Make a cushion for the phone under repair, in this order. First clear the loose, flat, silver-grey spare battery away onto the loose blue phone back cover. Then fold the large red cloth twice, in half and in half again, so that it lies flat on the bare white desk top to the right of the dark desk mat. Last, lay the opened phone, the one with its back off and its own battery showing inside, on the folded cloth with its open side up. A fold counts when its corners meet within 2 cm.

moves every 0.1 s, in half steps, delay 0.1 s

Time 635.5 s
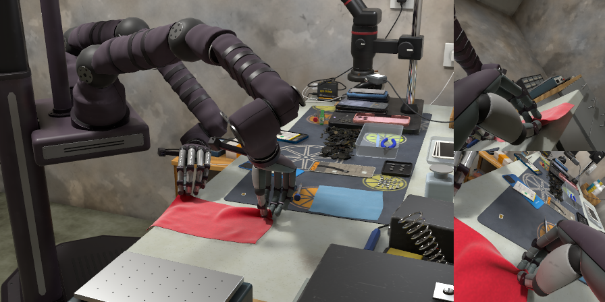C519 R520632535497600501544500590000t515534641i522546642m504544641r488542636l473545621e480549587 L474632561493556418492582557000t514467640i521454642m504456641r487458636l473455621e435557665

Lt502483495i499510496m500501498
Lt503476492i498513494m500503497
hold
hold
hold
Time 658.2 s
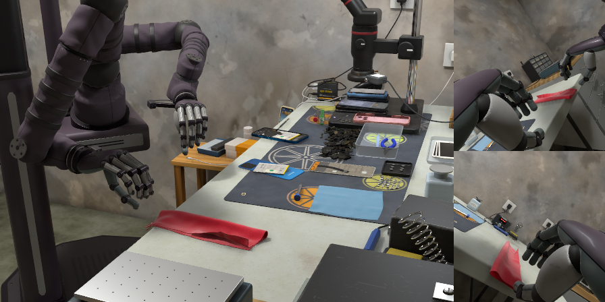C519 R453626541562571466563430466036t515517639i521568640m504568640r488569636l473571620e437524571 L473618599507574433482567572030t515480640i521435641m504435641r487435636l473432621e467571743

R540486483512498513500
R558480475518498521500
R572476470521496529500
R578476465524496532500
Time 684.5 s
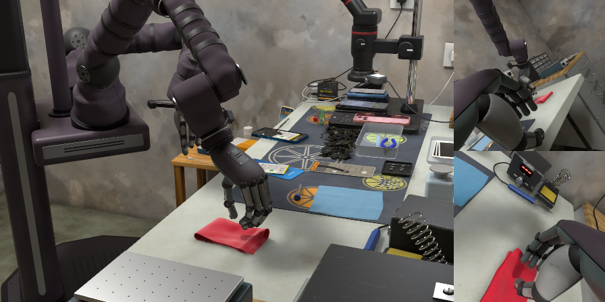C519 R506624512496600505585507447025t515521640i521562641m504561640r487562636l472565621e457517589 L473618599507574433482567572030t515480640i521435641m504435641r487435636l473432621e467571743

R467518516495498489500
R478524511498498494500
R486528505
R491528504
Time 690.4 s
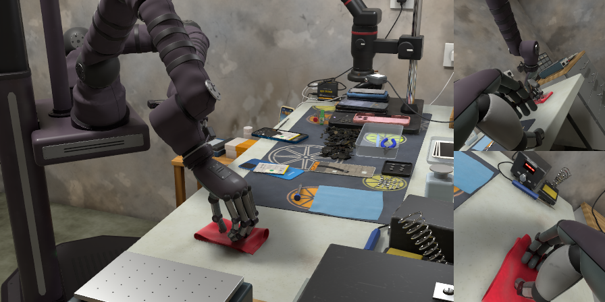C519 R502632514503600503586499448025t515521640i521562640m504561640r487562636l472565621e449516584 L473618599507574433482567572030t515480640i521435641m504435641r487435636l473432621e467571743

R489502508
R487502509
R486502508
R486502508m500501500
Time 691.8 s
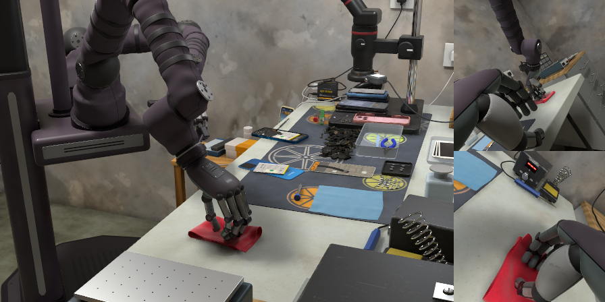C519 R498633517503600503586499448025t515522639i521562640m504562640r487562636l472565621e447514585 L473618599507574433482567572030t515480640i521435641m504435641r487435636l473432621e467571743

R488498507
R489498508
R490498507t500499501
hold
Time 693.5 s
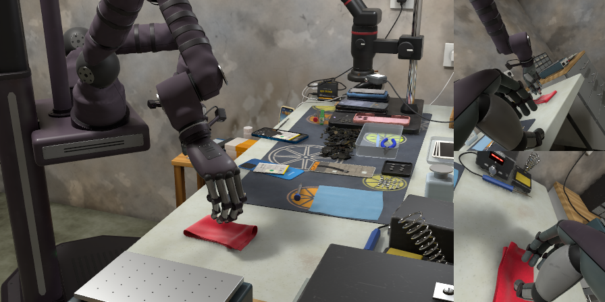C519 R498625519503600502557500418030t515519640i521565640m504565640r487565636l472568621e458508601 L473618599507574433482567572030t515480640i521435641m504435641r487435636l473432621e467571743

R507494502498544501500
R507494502500544503500
R507494502500544503500
R507494502500544503500
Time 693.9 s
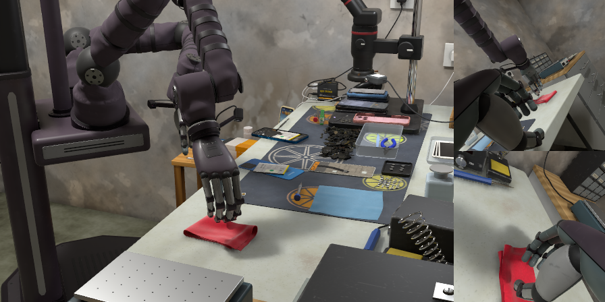C519 R499624519502600501532500405030t515519640i521565640m504565640r487565636l472568621e475516615 L473618599507574433482567572030t515480640i521435641m504435641r487435636l473432621e467571743

R507496502498544501500
R508496504498544501500
R508496504498544501500
R507496502500544503500
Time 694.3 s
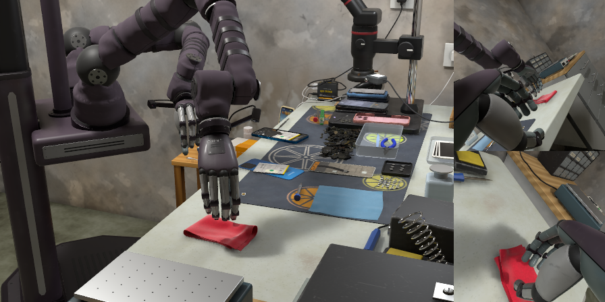C519 R501624519502600500504500400030t515519640i521565640m504565640r487565636l472568621e489530627 L473618599507574433482567572030t515480640i521435641m504435641r487435636l473432621e467571743

R507496502501544502500
R505498504501544502500
R505498504501544502500
R505498504500544503500
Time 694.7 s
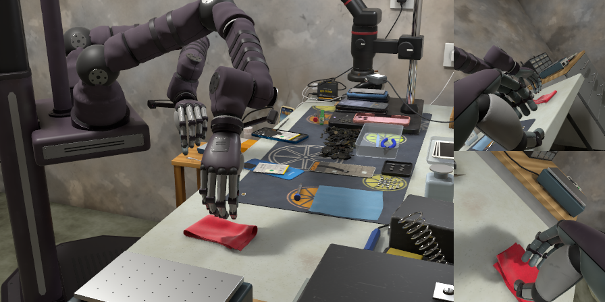C519 R503623520501600500476501403030t515519640i521565640m504565640r487565636l472568621e496544633 L473618599507574433482567572030t515480640i521435641m504435641r487435636l473432621e467571743

R504496502498542501500
R504496502500536500500
R501496502500528500500e510538493
R501496502501516502500
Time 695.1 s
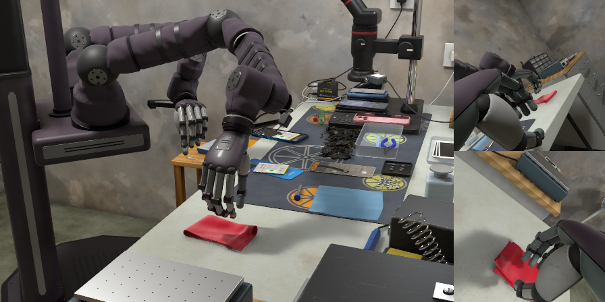C519 R504623520500600500453500412030t515519640i521565640m504565640r487565636l472568621e499552633 L473618599507574433482567572030t515480640i521435641m504435641r487435636l473432621e467571743

hold
R498498501500502500500
hold
hold
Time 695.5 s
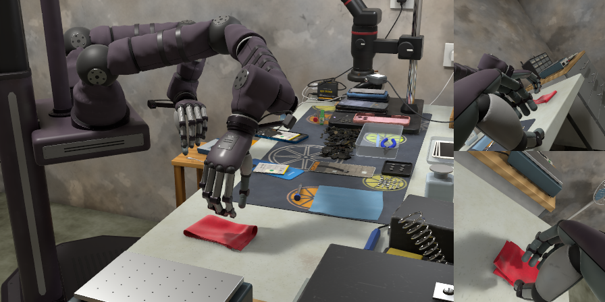C519 R504623520500600500448500415030t515519640i521565640m504565640r487565636l472568621e500554633 L473618599507574433482567572030t515480640i521435641m504435641r487435636l473432621e467571743

R512504493
R525512487
R529522486
R525528489
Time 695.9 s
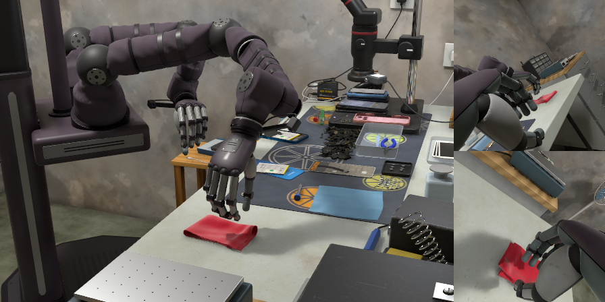C519 R508625518500600500448500415030t515519640i521565640m504565640r487565636l472568621e500557630 L473618599507574433482567572030t515480640i521435641m504435641r487435636l473432621e467571743

R514530492
R506530495
R502520499
R500508500
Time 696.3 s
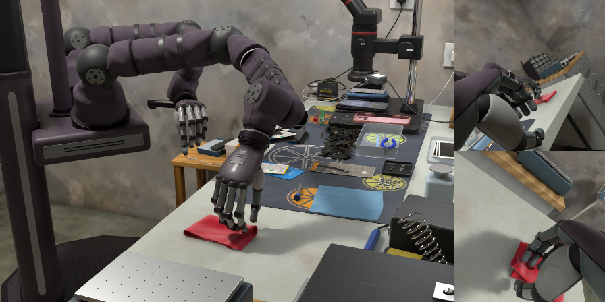C519 R510631517499600500448500415030t515519640i521565640m504565640r487565636l472568621e500561628 L473618599507574433482567572030t515480640i521435641m504435641r487435636l473432621e467571743

hold
Rt500505500i500495500m500495500r500494500l500494500
hold
Rt500505500i500495500m500495500r500494500l500494500
Rt500505500i500495500m500495500r500494500l500494500
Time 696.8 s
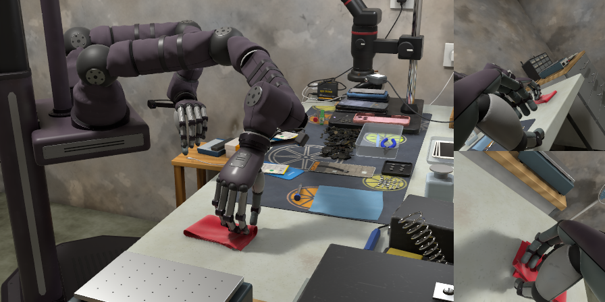C519 R510631517500600500448500415022t515523640i521560640m504560640r487560636l472562621e500561628 L473618599507574433482567572030t515480640i521435641m504435641r487435636l473432621e467571743

Ri500495500m500495500r500494500l500494500
Rt500505500i500495500m500495500r500494500l500494500
Rt500505500i500495500m500495500r500494500l500494500
Rt500505500i500495500m500495500r500494500l500494500
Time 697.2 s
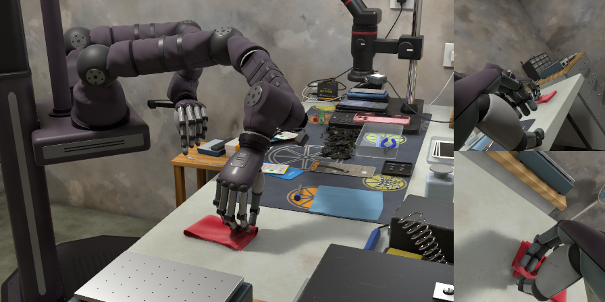C519 R510631517500600500448500415010t515529640i521554641m504554640r487552636l472555621e500561628 L473618599507574433482567572030t515480640i521435641m504435641r487435636l473432621e467571743

Rt500505500i500495500m500495500r500494500l500494500
Rt500505500i500495500m500495500r500494500l500494500
Rt500505500i500495500m500495500r500495499l500495499
Rt500506500i500494500m500495500
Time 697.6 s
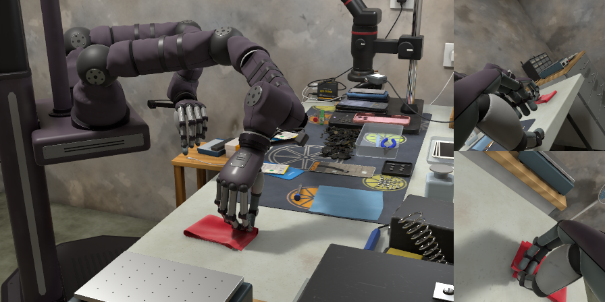C519 R510631517500600500448500415000t515534640i521549641m504548641r487544636l472547621e500561628 L473618599507574433482567572030t515480640i521435641m504435641r487435636l473432621e467571743

Rt500507499i500493499m500495499l500499500
Rt500509497i499494497m500497498
Rt501518494i498490495m500495497
R497496502t502525491i497487493m501493496
R494490502497500492500t502525491i498486494
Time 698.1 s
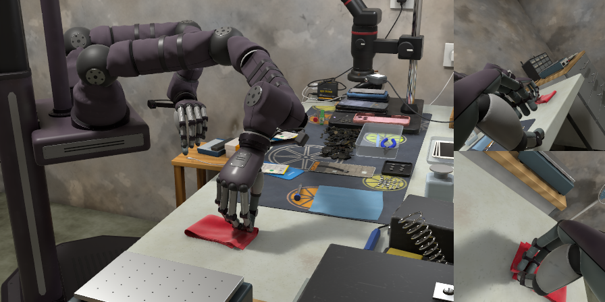C519 R510631517500600500448500415000t514534641i522547642m504545641r487542636l472545621e500561628 L473618599507574433482567572030t515480640i521435641m504435641r487435636l473432621e467571743

R491482504493500488500i498486493
R483474507489500481500
R480470510487500479500
R478472511487500479500t503524491i497488494
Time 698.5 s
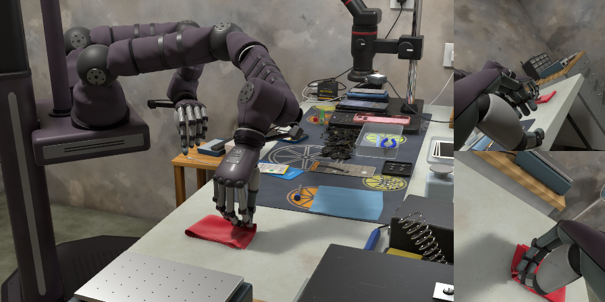C519 R509628518508600495448500414000t514535641i522545641m504546641r487542636l472545621e500555633 L473618599507574433482567572030t515480640i521435641m504435641r487435636l473432621e467571743

R480476510490500483500
R485486506493500490500
hold
hold
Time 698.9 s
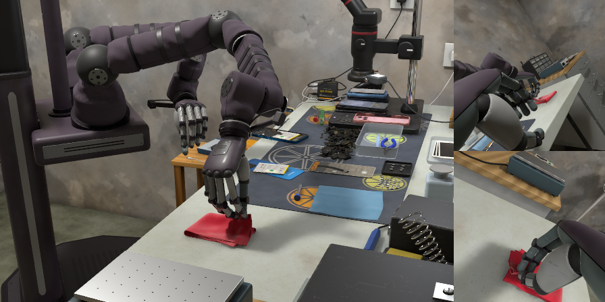C519 R506625519518598490448500414000t514536641i521545641m504546641r487542636l472545621e499551636 L473618599507574433482567572030t515480640i521435641m504435641r487435636l473432621e467571743

hold
R497502502504500505500
R497506502508500511500
R497512502513500521500
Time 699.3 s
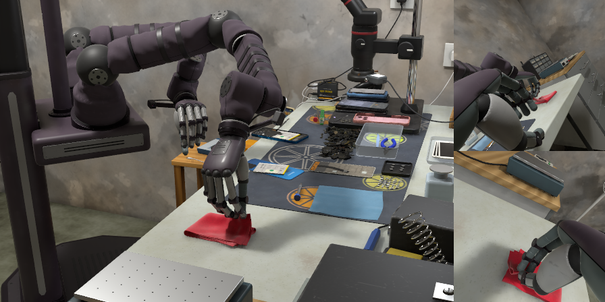C519 R506625519516598491448500415000t514536641i521545641m504546641r487542636l472545621e499551636 L473618599507574433482567572030t515480640i521435641m504435641r487435636l473432621e467571743

R498516504515500527500
R494518505517500530500
R492516506519500529500
R491510504516500525500
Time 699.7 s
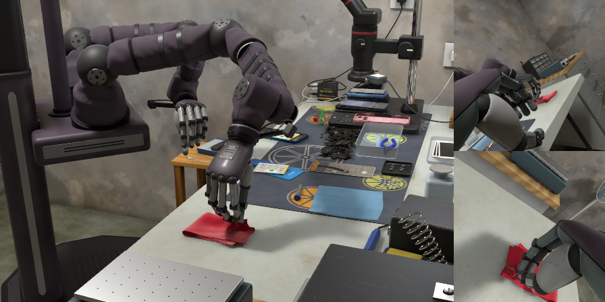C519 R505629520499600500448500415000t514536641i521545641m504546641r487542636l472545621e500556633 L473618599507574433482567572030t515480640i521435641m504435641r487435636l473432621e467571743

R494506505511500519500
R495502504508500511500
R497500502504500505500
hold
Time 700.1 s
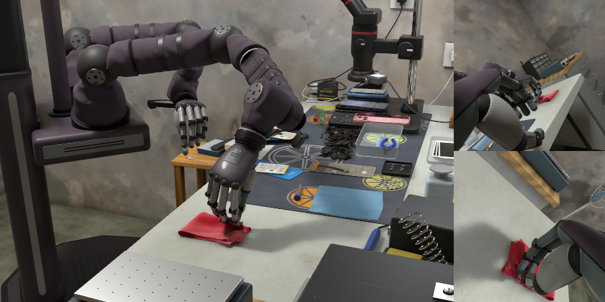C519 R503630521488599508448500415000t514536641i521545641m504546641r487542636l472545621e500559628 L473618599507574433482567572030t515480640i521435641m504435641r487435636l473432621e467571743

hold
R498496501
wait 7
R497494500504504505500
R493486498508508511500
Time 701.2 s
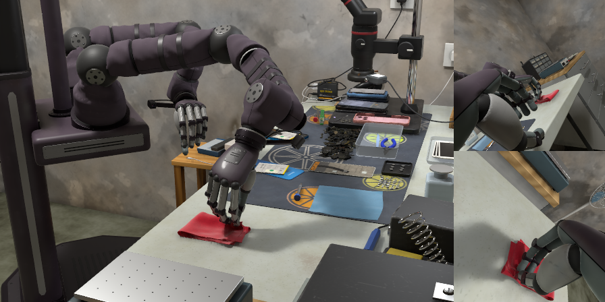C519 R503630521488599507448500415000t514536641i521545641m504546641r487542636l472545621e500560628 L473618599507574433482567572030t515480640i521435641m504435641r487435636l473432621e467571743

R491480494514512519500
R488474494518514524500e491526437
R487474492520516527500e486530426
R483478490520516527500
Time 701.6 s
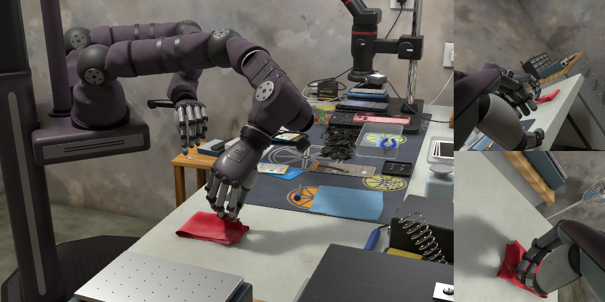C519 R502626520476596517442500419000t514536641i521545641m504546641r487542636l472545621e499563618 L473618599507574433482567572030t515480640i521435641m504435641r487435636l473432621e467571743

R483482490519516523500
R486486491516512518500
hold
R494494499
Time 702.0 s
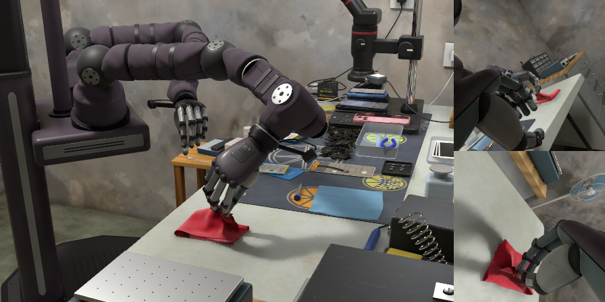C519 R499623519465589530435500424000t514536641i521545641m504546641r487542636l472545621e495567606 L473618599507574433482567572030t515480640i521435641m504435641r487435636l473432621e467571743

hold
hold
R498498501
hold
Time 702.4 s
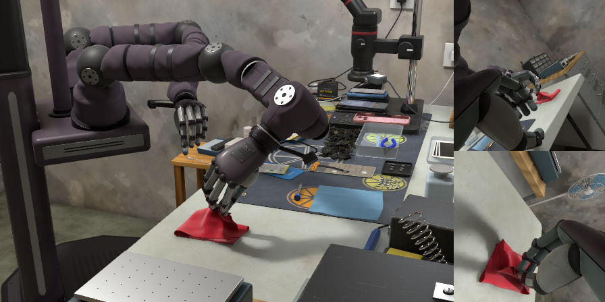C519 R498623519465588531434500425000t514536641i521545641m504546641r487542636l472545621e495567606 L473618599507574433482567572030t515480640i521435641m504435641r487435636l473432621e467571743

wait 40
Re498494494
R497498502500502500500e494476492
Re492464489
R496498501500500500500e489458488
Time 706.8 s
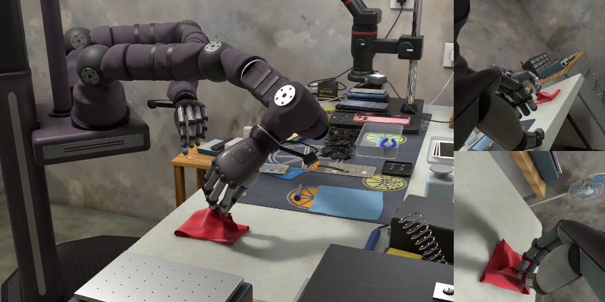C519 R498623519465588531434500425000t514536641i521545641m504546641r487542636l472545621e494563605 L473618599507574433482567572030t515480640i521435641m504435641r487435636l473432621e467571743

Re488460487
R498498501e485458486
Re484460485
Re481462481
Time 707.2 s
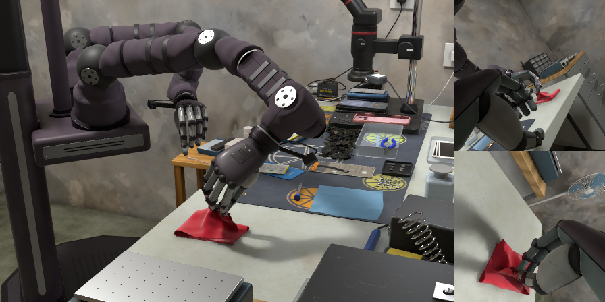C519 R498623519465588531434500425000t514536641i521545641m504546641r487542636l472545621e492557604 L473618599507574433482567572030t515480640i521435641m504435641r487435636l473432621e467571743

Re479464478
Re478466477
R498496501497500500500e477466479
R497494502492498499500e489468498
